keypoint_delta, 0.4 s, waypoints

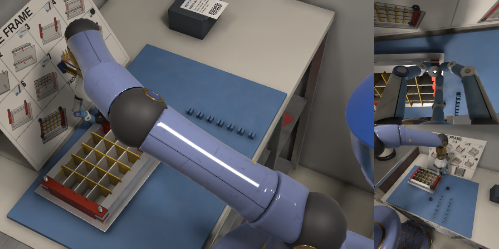R -222 1039 877, 1 100 1, 89 -1 45, 23, tips 0 -21 146, 15 8 145, -13 15 145. Base. Camera 1912, -1 78 63, 100 2 0

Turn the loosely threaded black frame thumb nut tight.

R499500498512500510489501488t500511495i492501497m503481494 B500500500
